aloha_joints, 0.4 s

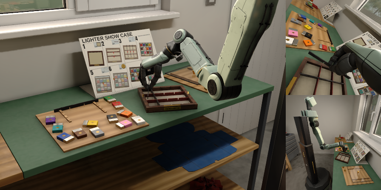R joints 65 12 100 38 -90 -58, 416 -395 87, 10 -3 -99, 99 1 10, 0, tips 19 47 149, 32 64 150, 9 65 150, -14 51 67. Torso joints 684. Base. Camera 339 965 629, 7 -91 -40, -100 -8 1
[1.136, 0.211, 1.751, 0.657, -1.575, -1.020, 0.00, 0.019, 0.047, 0.149, 0.032, 0.064, 0.150, 0.009, 0.065, 0.150, -0.014, 0.051, 0.067, 0.684, 0.000, 0.000, 0.000]

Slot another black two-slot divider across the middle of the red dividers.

[1.321, 0.294, 1.576, 0.760, -1.773, -1.386, 0.00, 0.021, 0.059, 0.145, 0.030, 0.058, 0.148, 0.008, 0.058, 0.147, -0.014, 0.051, 0.068, 0.684, 0.000, 0.000, 0.000]
